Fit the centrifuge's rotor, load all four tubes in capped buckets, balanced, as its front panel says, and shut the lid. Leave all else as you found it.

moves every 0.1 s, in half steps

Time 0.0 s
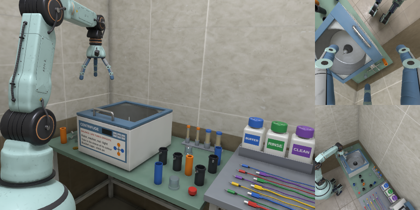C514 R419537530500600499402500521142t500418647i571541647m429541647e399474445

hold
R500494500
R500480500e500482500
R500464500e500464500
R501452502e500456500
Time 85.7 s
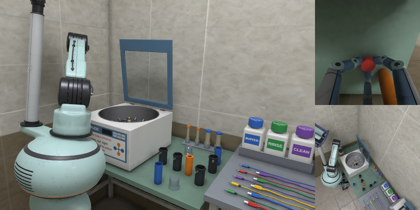C514 R370642577500600500411500454029t500478646i521512646m481512646e390498550

R499478503t500519491i477487487m524485486
R500454504
R502424514500498500500
R506400526500496500500
R513384532500492500500t500520490i476485486m526484484
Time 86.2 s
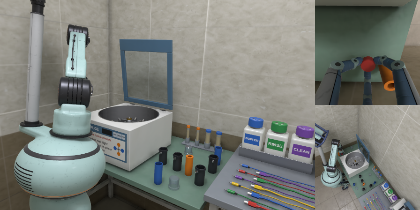C514 R371626580500600501412500453029t500478646i520512646m481512646e394487543

R523380529500490500500t500523488i473484483m529483481
R537382522500486500500t500525486i470482480m531481478
R553388513499484498500t500526485i469481478m533480476
R569396500499484498500
R582410490500484500500t500526486
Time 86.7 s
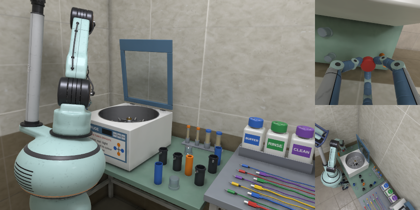C514 R383595585500600501419501442029t500479646i520512646m481512646e406470527

R596424478500482500500
R608440471497482499500
R614460465499482498500
R617476462499482498500
R618492459498484496500
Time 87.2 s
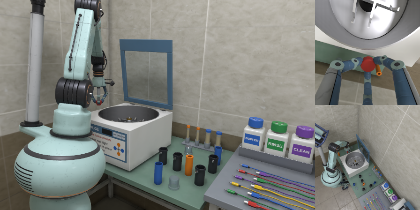C514 R409581578499600501428500430029t500479646i520512646m481512646e418461510

R621504460498486496500
R623516461499488498500
R620526463499490498500
R613534468499492498500
R604540472
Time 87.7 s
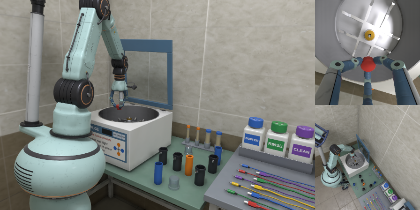C514 R444584567499600500438499422029t500479646i520512645m481512646e427461507

R577536481
R548530490
R524518495
Rt500520490i474485485m527483483
R502502499t500518491i477487487m524485485
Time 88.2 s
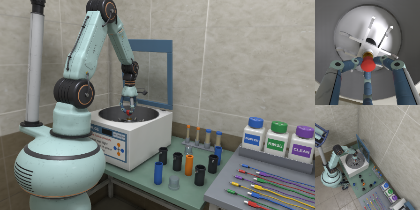C514 R457590564499600500438500421029t500479646i520512646m481512646e432463510

hold
hold
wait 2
R498502501501500497500
R496506502
R496510500501500497500
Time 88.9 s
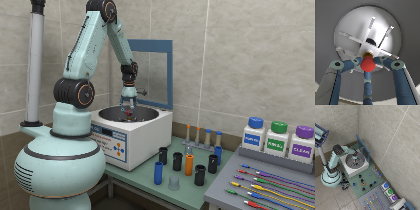C514 R456591564501600501438501421029t500478646i520512646m481512646e432464511

R498510501
R500510500
R500512500
R500512500
R500510500
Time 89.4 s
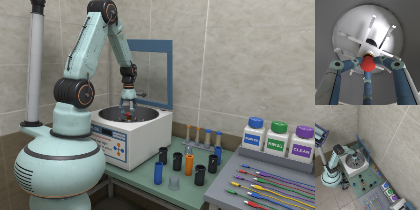C514 R456594564501600501438502421029t500478646i521512646m481511646e433465512

R500500500t500520491i475486486m525485485
Rt500523489i473484483m528483482
hold
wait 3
R500500500500502500500i473485484m527484483
R500500500500516500500t500517492i479489489m521487488
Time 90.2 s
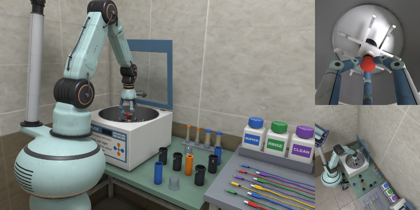C514 R456594564501600501438501422029t500478646i521512645m481511646e433465512

R500502500500538500500t500516494i481490491m519488490
R500502500500570500500t500515494i482490491m518489491
R501502502500600500500
R503502501500614500500t500517492i480490490m520488489
R503502501500616500500t500518492i479489489m521487488
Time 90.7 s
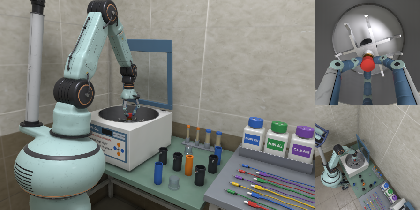C514 R456594565502600499400502493030t500478646i521512646m481511646e433465513

R502502499500614500500t500519491i478488488m522486487
R502502499500616500500t500518492
R502502499500616500500m521486488
R502502499500616500500
R502502499501614502500i479489489
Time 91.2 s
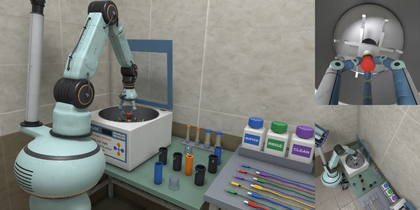C514 R457594564501600498448502585030t500478646i521512646m481511646e433465514

R502502499503616501500
R501502497500616500500
R501502497500616500500
R502502499500616500500
R501502497500616500500
